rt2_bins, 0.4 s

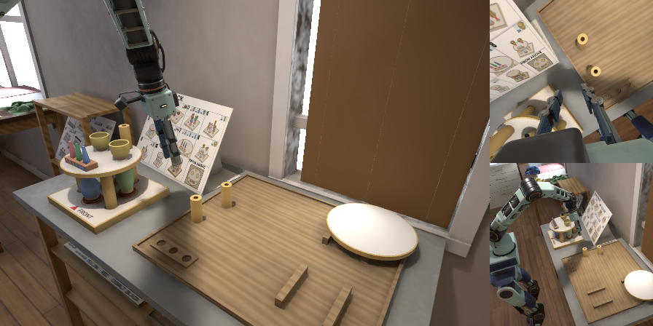R 560 71 189, 16 -5 -99, -34 -94 0, 46. Base. Camera 52 -542 539, 73 52 -44, 59 -81 2

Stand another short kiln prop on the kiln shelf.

0 127 71 99 137 155 121 170 128 128 128
